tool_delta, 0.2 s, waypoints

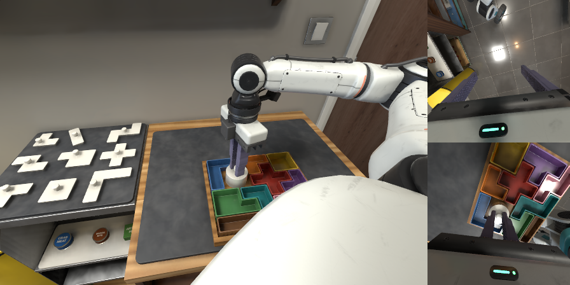R 63 396 365, 0 100 0, 40 0 -92, 19. L -467 351 -223, -1 100 0, 2 0 -100, 128. Base. Head -48 40. Camera 478, 0 64 77, 100 0 0

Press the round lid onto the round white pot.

R500500501500500500507 L500500500500500499500 B500500500 E501500
